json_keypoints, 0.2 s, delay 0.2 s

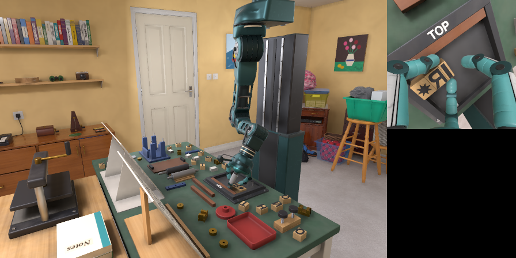R 203 67 38, 1 -43 -90, -86 -47 21, 43, tips 0 -31 152, 23 13 151, -28 16 153. Base. Camera 784 805 526, -45 -85 -26, -88 48 -3
{"arm": {"points": [201.0, 119.3, 145.7, 229.5, 81.9, 31.0, 176.0, 52.4, 44.3], "thumb": [0.0, -30.5, 151.8], "index": [22.9, 13.2, 150.8], "middle": [-27.5, 15.9, 152.6]}, "base": [0.0, 0.0, 0.000]}

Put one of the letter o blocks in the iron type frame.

{"arm": {"points": [202.5, 120.0, 172.9, 234.1, 84.1, 57.5, 174.9, 51.9, 71.9], "thumb": [0.0, -34.8, 152.7], "index": [26.9, 15.8, 151.4], "middle": [-29.5, 16.9, 152.6]}}
